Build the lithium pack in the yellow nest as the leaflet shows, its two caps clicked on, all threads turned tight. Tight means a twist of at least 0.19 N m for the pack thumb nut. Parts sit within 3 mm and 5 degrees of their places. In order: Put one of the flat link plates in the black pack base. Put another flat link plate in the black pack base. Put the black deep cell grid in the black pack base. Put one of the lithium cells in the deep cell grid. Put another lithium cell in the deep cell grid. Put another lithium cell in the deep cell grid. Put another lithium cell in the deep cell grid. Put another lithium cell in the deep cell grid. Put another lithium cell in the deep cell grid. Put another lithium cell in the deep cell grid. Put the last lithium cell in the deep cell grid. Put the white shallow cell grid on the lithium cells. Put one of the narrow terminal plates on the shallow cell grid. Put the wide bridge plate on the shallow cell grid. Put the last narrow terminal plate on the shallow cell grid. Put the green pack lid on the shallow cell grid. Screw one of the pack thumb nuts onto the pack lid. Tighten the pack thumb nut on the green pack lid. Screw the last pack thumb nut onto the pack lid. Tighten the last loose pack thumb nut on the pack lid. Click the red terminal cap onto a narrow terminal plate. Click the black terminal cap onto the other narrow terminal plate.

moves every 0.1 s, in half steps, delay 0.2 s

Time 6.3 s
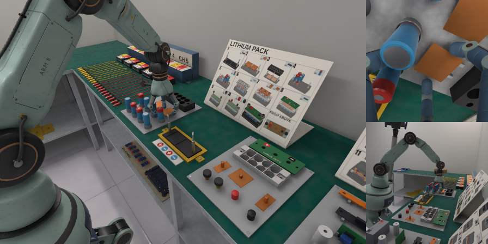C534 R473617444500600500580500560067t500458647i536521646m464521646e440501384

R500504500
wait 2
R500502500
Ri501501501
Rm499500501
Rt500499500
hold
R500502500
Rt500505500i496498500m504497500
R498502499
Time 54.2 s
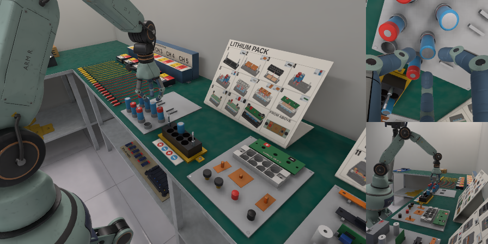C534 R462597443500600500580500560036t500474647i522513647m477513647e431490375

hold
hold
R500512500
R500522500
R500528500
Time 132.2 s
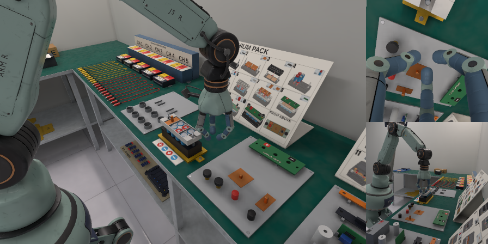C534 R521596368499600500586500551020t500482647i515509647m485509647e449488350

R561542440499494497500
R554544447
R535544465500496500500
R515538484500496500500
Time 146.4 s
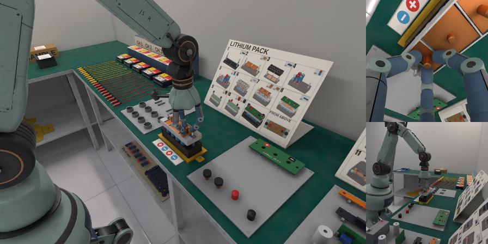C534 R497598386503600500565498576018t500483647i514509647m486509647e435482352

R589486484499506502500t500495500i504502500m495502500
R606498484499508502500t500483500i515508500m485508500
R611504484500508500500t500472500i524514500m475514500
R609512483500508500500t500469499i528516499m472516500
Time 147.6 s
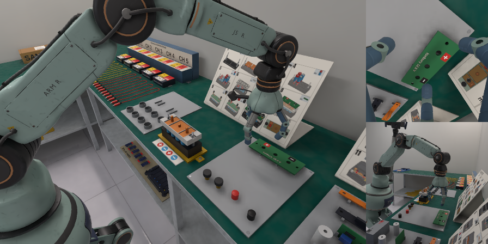C534 R558600376500600500576500565092t500446646i547527646m453527647e479519355

R531542496501508498500
R513526499
hold
hold
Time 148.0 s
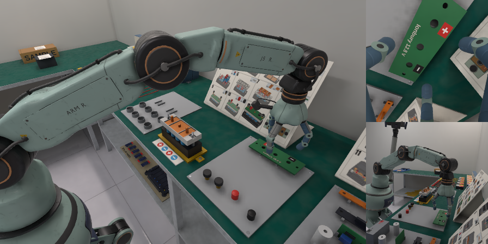C534 R570608374500600500580500560093t500446646i547527646m453527647e487534354

hold
R499518502
R499538502500498500500
R499542502
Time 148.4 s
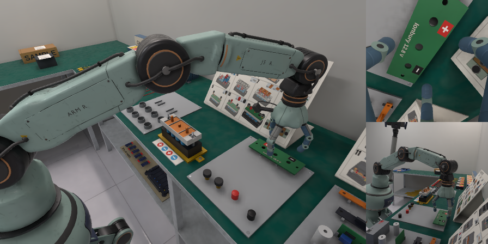C534 R570609374500600500580499560093t500446646i547527646m453527647e487534354

R500532500
R500518500
hold
hold
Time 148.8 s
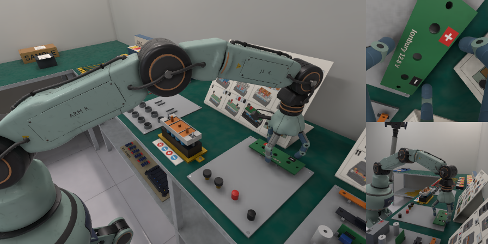C534 R570617375500600500579500561093t500446646i547527646m453527647e487537354

R498500499t500506500i495497500m505497500
Rt500512500i489494500m510494500
R500500500t500512500m510494500
Rt500499500i490494500m506497500
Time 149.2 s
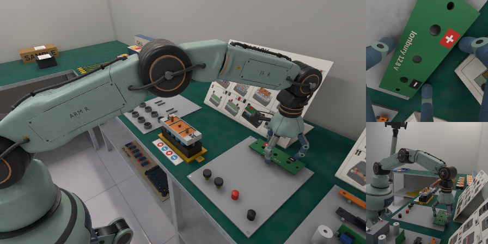C534 R570617374500600500579500561087t500449646i545526647m456525647e487536354

Rt500501500i499498500m501498500
Rt500507499i497496499m504496499
Rt500511499i497496499m506494499
Ri496495499
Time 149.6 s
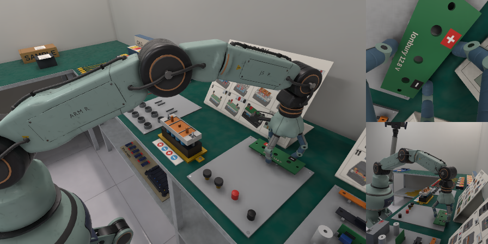C534 R570617375500600500579500561076t500451647i538523647m461523647e487536354

Ri495494499m506493499
Rm505493499
Ri496494499
R500496500
R500480500m504492499
R496458502
R473440511
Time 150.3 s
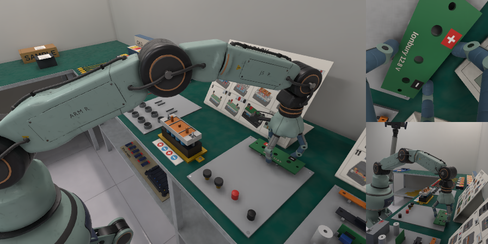C534 R570617375500600500579500561074t500452647i537523646m463523647e487536354

R450434522i498493499m504492499
R427446531
R412460536
R408470538
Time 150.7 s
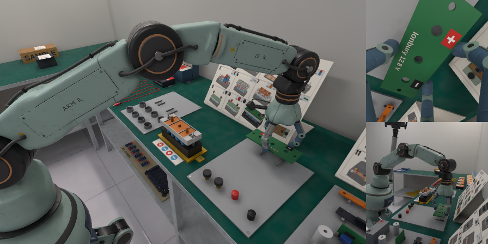C534 R563604378501600500579499561074t500451647i537522646m462522647e478519356

R407472540
R404472540
R408474538
R411478537
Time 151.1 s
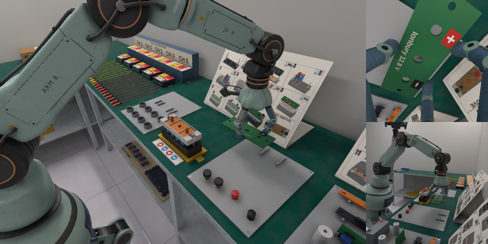C534 R542598386501600500579499561074t500451647i537522646m462522647e464502358

R415484535499502502500
R418490534
R419494536
R422496535
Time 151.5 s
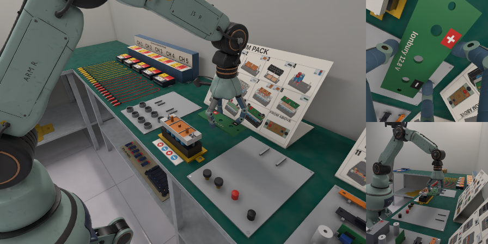C534 R523594394501600500580499560074t500451647i537522646m463522647e451493359

R424498532
R436500525
R454500520
R476500511
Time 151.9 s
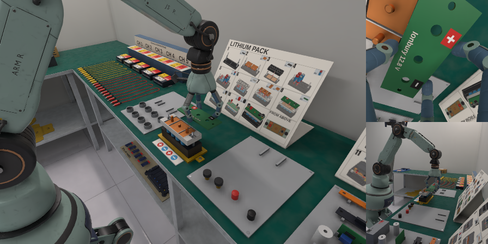C534 R506593401501600500580499560074t500451647i537522646m463522647e442487359

hold
hold
hold
R488502490
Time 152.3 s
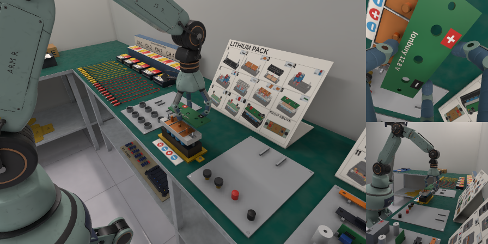C534 R502593403500600500580500560074t500451647i537522646m463522647e441487359

R474504481
R466504475
R463506473499502502500
R476510482
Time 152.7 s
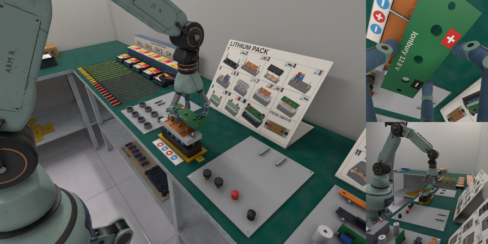C534 R498594401500600500580500560074t500451647i537522646m463522647e438484357

R489516491
R497516498
R498514499
R500508500
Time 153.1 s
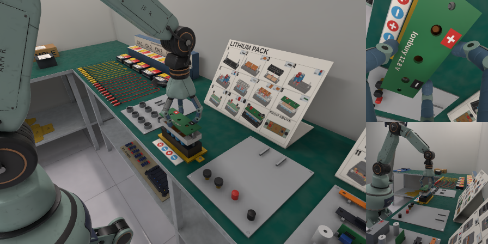C534 R494597397500600500580500559074t500451647i537522646m463522647e437484356

hold
hold
hold
R500504500
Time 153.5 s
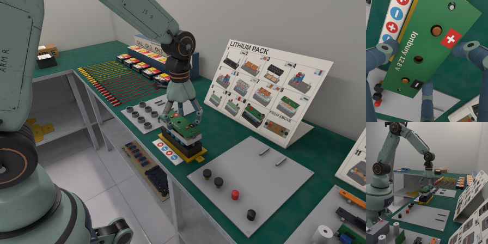C534 R494598397500600500580501560074t500451647i537522646m463522647e437484356

R500510500
R500512500
R500510500
hold
R498502499
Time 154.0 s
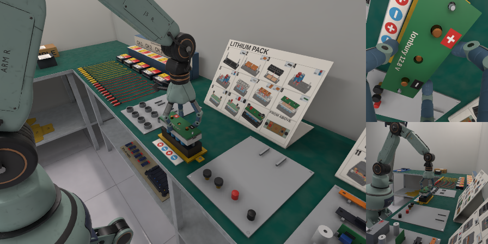C534 R494600397500600500580501560074t500451647i537522646m463522647e438485357

hold
hold
Rt500507499i499496500m502495499
Rt500502500i500498500m501498500
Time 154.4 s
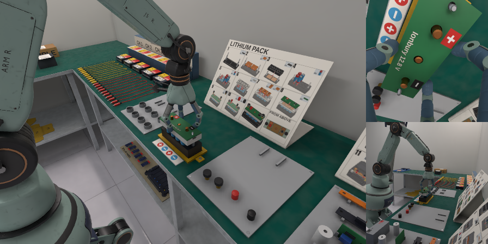C534 R494600397500600500580500560075t500451647i537523646m463523647e438485357

Rt500499500i501500500m499500500
Rt500497500i503501500m497501500
Rt500495500i505502500m495502500
Rt500494500i509504500m491504500
Rt500499500i509504500m491503500
Ri505502500m495501500
Ri501500500m499500500
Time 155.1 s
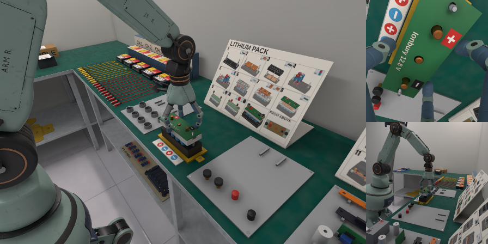C534 R493601397500600500580501560089t500445647i544526646m456526647e438485357

hold
hold
R502478501
R501458498500498500500
R509446479502484501500
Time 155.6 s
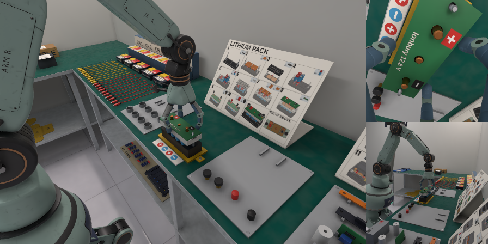C534 R493600397500600499580501560091t500447647i546527646m453527647e437484357

R516448458502464501500t500506500i495497500m505497500
R525468440500438500500t500512500i489494500m510494500
R529490430500416500500t500512500i489494500m510494500
R530500424500406500500t500512500i490494500m510494500
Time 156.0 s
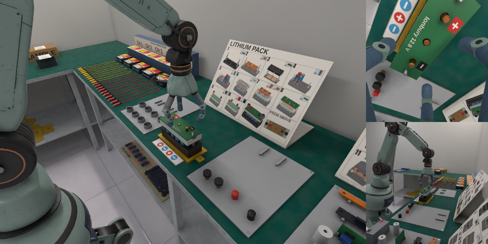C534 R497589389500600500562500578081t500453647i542524646m458524647e433481351

R530502424500404500500t500512500i490494500m511494500
R529508426498404499500t500513500i490494500m511494500
R529518426498404499500t500506500i490494500m511494500
R528528432500406500500t500505500i496498500m505497500
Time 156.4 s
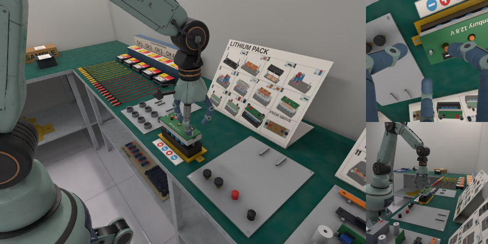C534 R503589375499600501505499600054t500466647i531518647m469518647e434481348

R526538435501404498500t500501500
R523548439499404497500t500506498i496498498m504498498
R521552447498404499500t500502500i498499500m502499500
R515550467498404499500t500503499i496498499m504498499
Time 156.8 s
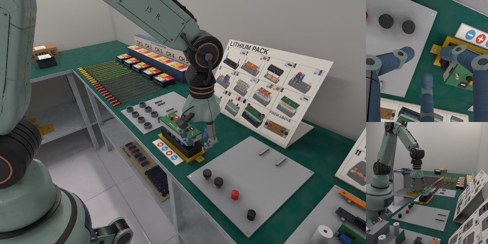C534 R509596360500600501438499579040t500473647i525514647m476514647e441483346

R507544483499410497500t500502499m503498499
R501526496500444500500t500499500i500500501m499500500
R498508499500480500500t500498501m498501501
hold
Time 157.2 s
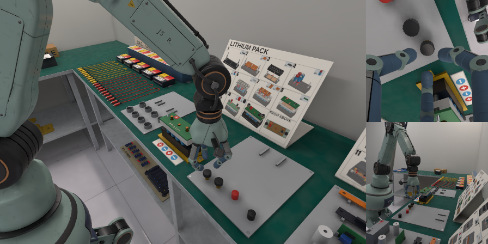C534 R511606353500600500403500524032t500476645i521512646m480512645e447486346

hold
R502510501
R502522501
R500528500
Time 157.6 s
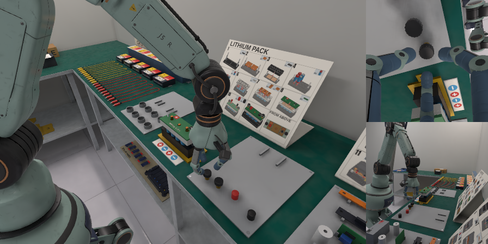C534 R511607353500600500402500520036t500474647i522513647m478513647e447486346

R500528500t500505500i495497500m504498500
R500520500500498500500
R500512500t500505500i495497500m505497500
Rt500505500i495497500m505497500
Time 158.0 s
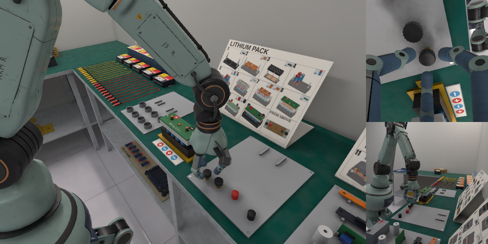C534 R511612354500600500402500520031t500477647i520512647m479512647e451488347

Rt500505500i495497500m505497500
Rt500505500i495497500m505497500
Rt500502499i496497498m503498498
Rt500506496i491495494m508495495
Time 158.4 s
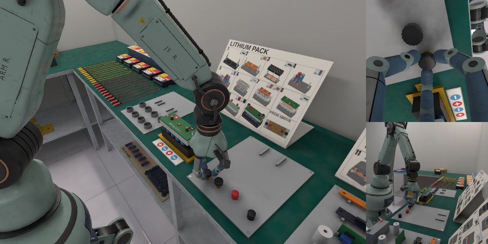C534 R511613354500600500402500520021t500482647i516509648m484509647e451489347

Rt500510494i486492491m513493492
R500496500t500511495i486492492m514493493
R500480500500498500500i487492493
R500458500500494500500
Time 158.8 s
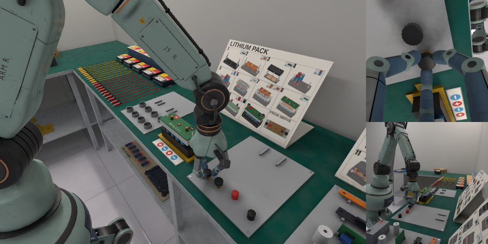C534 R511613354500600500402500520018t500483646i514509646m485508646e451489347

R500430500500492500500
R499410502500492500500
R493402514500492500500
R484410532500494500500
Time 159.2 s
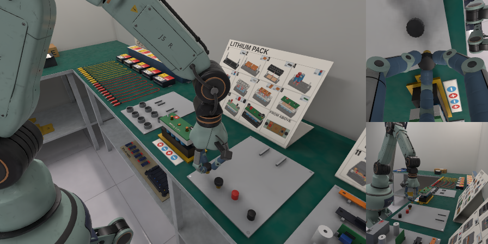C534 R511602354500600500401500515018t500483646i514509646m485508646e443484345

R468442556499494502500
R458470575499492502500
R453488586500492500500
R452496588500492500500
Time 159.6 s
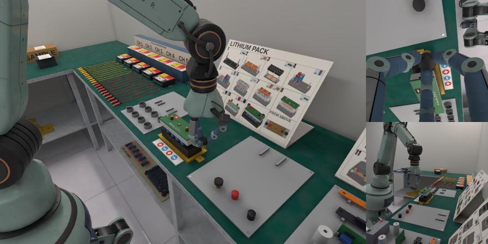C534 R506586363500600500401500510018t500483646i514509646m485508646e432479346

R450502591502492501500
R451502590502492501500
R450500591502494501500
R451500590502494501500
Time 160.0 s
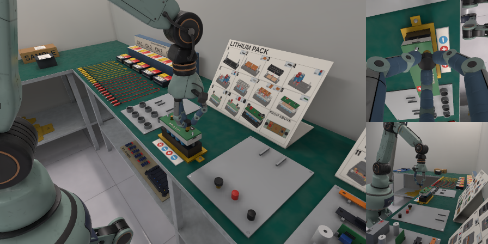C534 R495585382501600499400501504018t500483646i514509646m485508646e428479348

R453500586502492501500
R455502583502492501500
R464506565502492501500
R477508542502494501500
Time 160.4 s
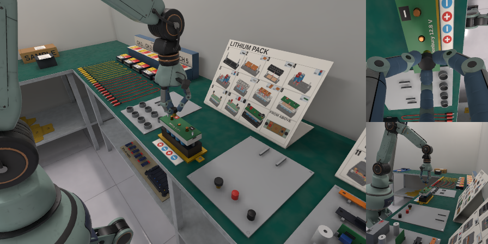C534 R485585401501600499400501499018t500483646i514509646m485508646e428480352

R490506519502496501500
hold
R500500500
R500500500
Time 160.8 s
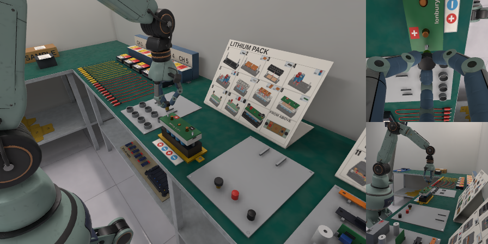C534 R480586409500600500400500495018t500483646i514509646m485508646e429480354

R500502500
R500512500
R503522499
R503522499
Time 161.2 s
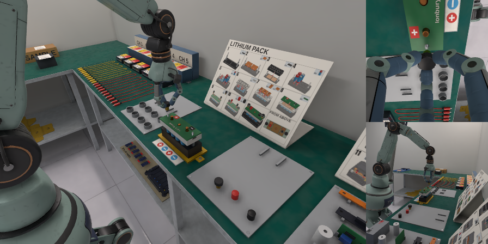C534 R480587409500600500400500495018t500483646i514509646m485508646e429481355

R500520500
R500516500
R500514500
R500508500
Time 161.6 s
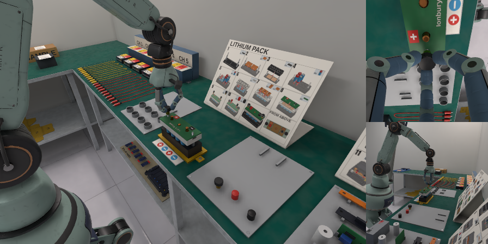C534 R481592409500600500400500495018t500483646i514509646m485508646e431482356

Ri488491493m514494493
hold
hold
R500502500500548500500
R500502500500598500500
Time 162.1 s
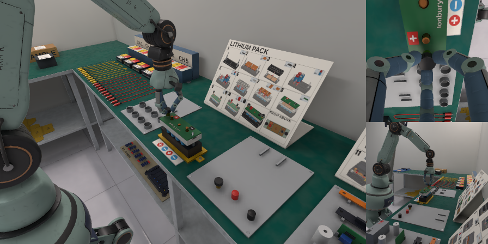C534 R480593409500600500400500495018t500483646i514508646m485509646e431482357

R500502500500618500500
R498502499500620500500
R498502499500620500500
R497502501500618500500i486493493m512492493
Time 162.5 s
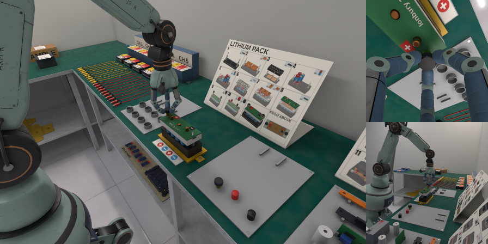C534 R480593409500600500434500575018t500483646i515508646m486509646e431482357

R497502501500618500500
R497502501500620500500
R499502502500620500500
R499502502500618500500
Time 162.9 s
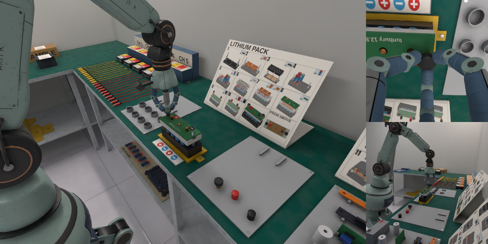C534 R480593409501600500507500600018t500483646i514508646m485509646e431482357

R499502502500620500500
R499502502500620500500
R499502502500620500500
R499502502501618498500
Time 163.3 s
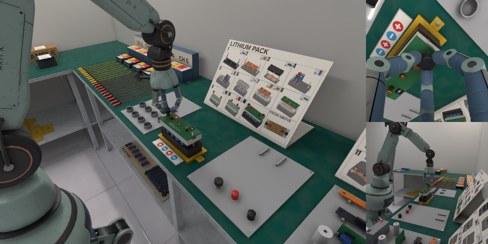C534 R480593410501600500582500558018t500483646i514508646m485509646e431482357

R499502502501620498500
R501502503502620501500
R501502503502622501500
R502502501500618500500
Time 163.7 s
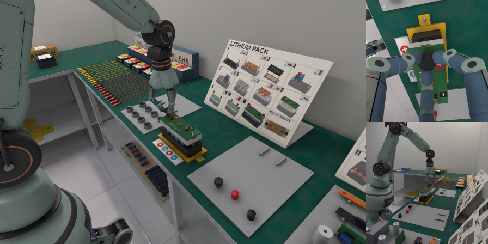C534 R480593410500600500596500473018t500484646i514509646m485509646e431482357

R502502501500620500500
R502502501501616498500
R500502500501620498500
R500502500500620500500
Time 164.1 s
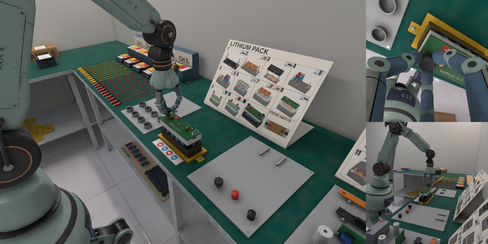C534 R480593410501600500530500405018t500484646i514509646m485509646e431482357

R502502501500620500500
R502502501500610500500
R500502500500568500500
R500502500500526500500
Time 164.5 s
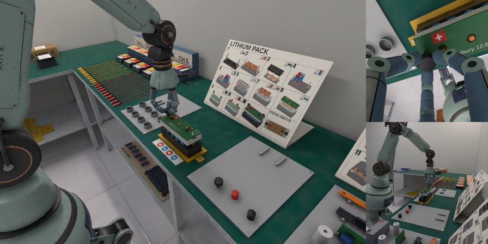C534 R481593410500600500456500410018t500484646i515509646m485509646e431482357

R500502500500504500500
hold
Rt500507496i490494495m510494495
Rt500503499i497498499m503498499
Rt500499500i501501500m499501500
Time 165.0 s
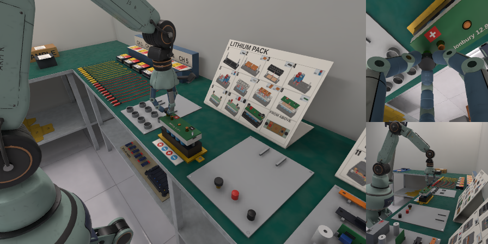C534 R481593409500600500446500416021t500482646i516509647m484510646e431482357

Rt500497500i503502500m497502500
Rt500497500m497502500
hold
R502500501500492500500t500498500i502501500m499500500
R500498500500452500500
R500498500500410500500m499500500
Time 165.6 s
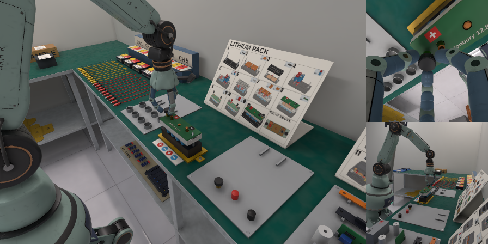C534 R481593410500600500448500415026t500479646i518510647m481511646e431482357

R499498502500390500500t500499500
R499498502500386500500
R498498499500388500500
R498500499500388500500
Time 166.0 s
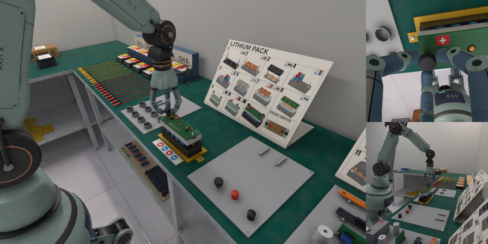C534 R480593410500600500530500405028t500478646i519511647m481511646e431482357

R500500500500388500500
R500500500500386500500
R500500500500388500500
R500500500500388500500
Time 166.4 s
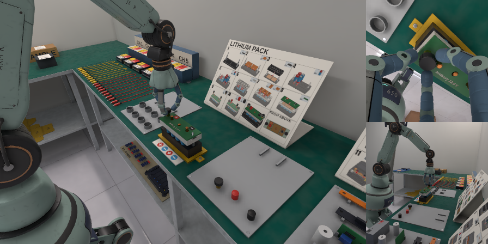C534 R480593410501600500587500450029t500478646i519511647m481511646e431482357

R500500500499388502500
R500500500499388502500
R500500500500388500500
R500500500500388500500
